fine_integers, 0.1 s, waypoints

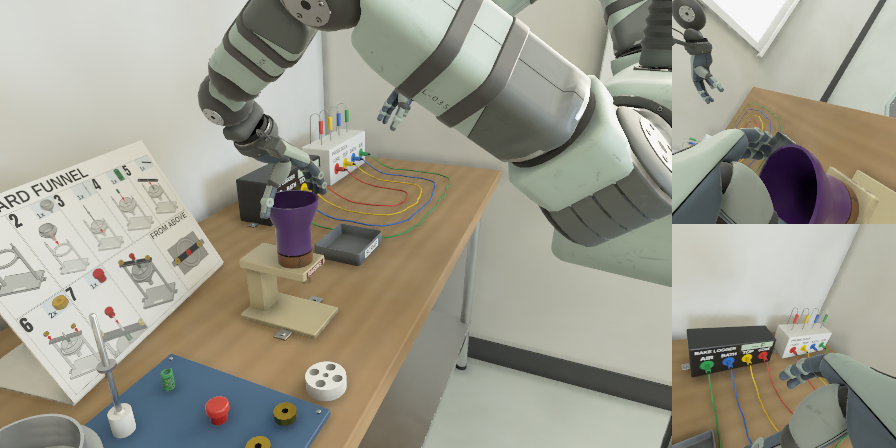R 541 -208 1072, 35 36 -86, 72 -70 0, 72, tips 13 -3 105, 20 81 106, 5 82 105, -9 34 56. L 491 165 1017, 0 0 -100, 6 100 0, 81, tips 13 22 96, 18 -102 96, 3 -102 98, -10 -102 95. Base. Camera 22 684 1289, 55 -73 -40, -81 -59 -3
54130,-20774,107227,-26262,-11057,-7155,7160,1261,-272,10469,1981,8118,10567,515,8178,10524,-861,3376,5559,49132,16462,101693,-897,-31367,70,8060,1257,2244,9596,1770,-10160,9644,316,-10160,9782,-1026,-10225,9484,0,0,0

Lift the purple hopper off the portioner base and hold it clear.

54109,-20781,107238,-26195,-11143,-7146,7153,1277,-291,10487,1976,8123,10567,514,8197,10524,-861,3405,5602,49176,16741,101893,-12017,-29003,42,8060,1256,1844,9896,1770,-9710,9944,316,-9760,10082,-1026,-9762,9785,-25,-16,0
